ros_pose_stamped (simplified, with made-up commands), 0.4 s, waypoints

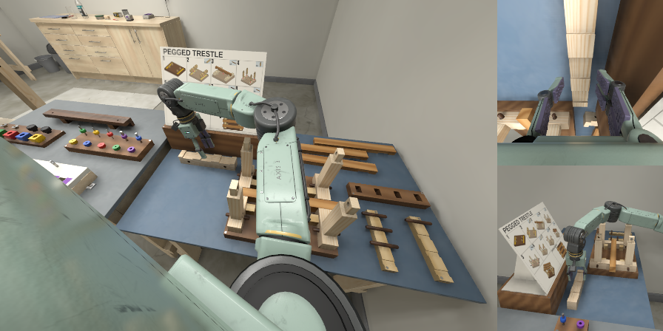R 568 465 91, 9 -23 -97, 93 36 0, 56. Base. Head 31 49. Camera 223 41 574, 56 34 -75, 52 -85 0
pose: {position: {x: 0.5683, y: 0.4646, z: 0.0909}, orientation: {x: 0.561, y: 0.818, z: -0.072, w: 0.104}}
gripper: {position: 0.0558}
base: {forward: 0.0000, left: 0.0000, turn_left: 0.000}
head: {pan: 0.548, tilt: 0.849}

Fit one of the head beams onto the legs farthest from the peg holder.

pose: {position: {x: 0.5683, y: 0.4651, z: 0.0334}, orientation: {x: 0.561, y: 0.818, z: -0.070, w: 0.105}}
